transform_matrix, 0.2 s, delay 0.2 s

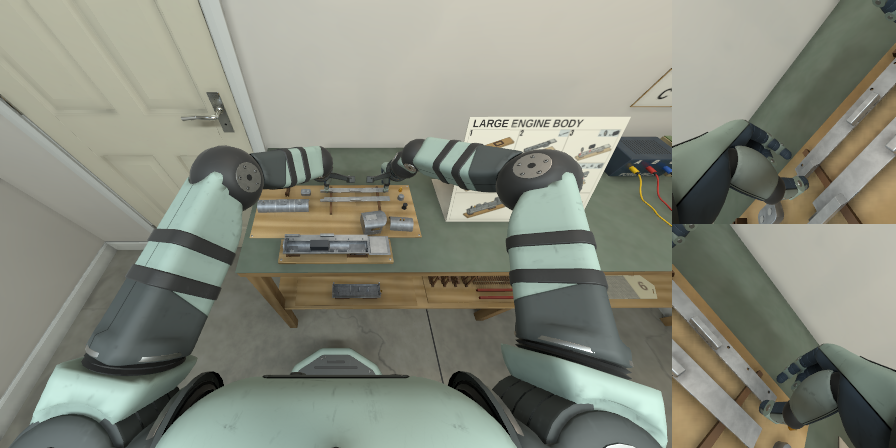R 673 -164 897, 1 -1 -100, 100 1 1, 16, tips 13 20 105, 12 59 106, 5 36 62, -8 34 55. L 672 30 897, 2 0 -100, -100 -1 -2, 15, tips 13 -20 105, 13 -59 106, 5 -36 62, -8 -34 55. Base. Head 0 55. Camera 128 -1 1453, 57 0 -82, 0 -100 0
right matrix: -0.010 1.000 0.015 0.673 1.000 0.010 -0.009 -0.164 -0.009 0.015 -1.000 0.897; gripper: 0.016; thumb: 0.013 0.020 0.105; index: 0.012 0.059 0.106; middle: 0.005 0.036 0.062; ring: -0.008 0.034 0.055
left matrix: 0.011 -1.000 0.017 0.672 -1.000 -0.011 0.003 0.030 -0.003 -0.017 -1.000 0.897; gripper: 0.015; thumb: 0.013 -0.020 0.105; index: 0.013 -0.059 0.106; middle: 0.005 -0.036 0.062; ring: -0.008 -0.034 0.055
base: 0.000 0.000 0.000
head: -0.001 0.961

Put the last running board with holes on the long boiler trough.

right matrix: -0.011 1.000 0.014 0.672 1.000 0.011 -0.009 -0.165 -0.010 0.014 -1.000 0.882
left matrix: 0.012 -1.000 0.018 0.671 -1.000 -0.012 0.003 0.030 -0.002 -0.018 -1.000 0.882; thumb: 0.012 -0.020 0.105; index: 0.013 -0.058 0.106; middle: 0.005 -0.036 0.061
